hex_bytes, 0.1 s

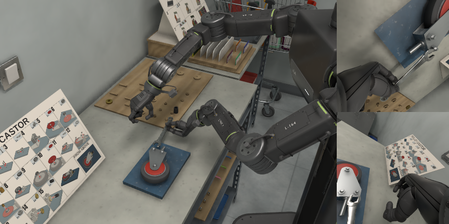R -94 798 987, 0 100 0, -88 0 -47, 16, tips 14 20 91, 14 59 92, 5 37 62, -8 34 55, -18 32 50. L -1 869 1047, -93 4 35, -3 -100 3, 0, tips 13 -34 104, 21 -45 106, 3 -45 105, -9 -36 47, -18 -35 43. Base. Camera 938, 0 61 79, 100 0 0

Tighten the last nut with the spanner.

800800800800800800CD88008008008008008008008008008008008008008008008007FB805800800800FFF800800800800800800800800800800800800800800800800800800
